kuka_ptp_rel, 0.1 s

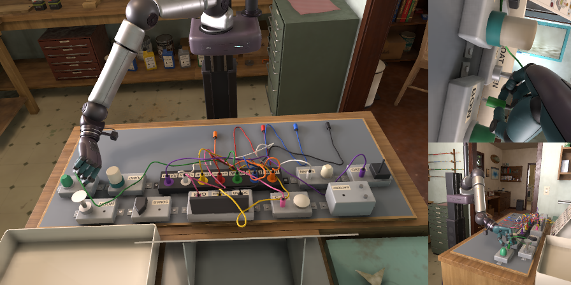R joints 39 79 -11 59 -62 -45 -20, 678 -444 971, 61 -59 -53, 71 70 4, 2, tips 17 34 106, 19 58 107, 7 45 62, -10 42 56, -22 41 51. Torso joints 863. Base. Camera 1318 32 1708, -73 -5 -68, 0 100 -6

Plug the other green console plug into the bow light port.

PTP_REL {A1 0.05, A2 0.32, A3 -0.01, A4 -0.36, A5 -0.02, A6 0.01, A7 0.06}
GRIP(0.0)
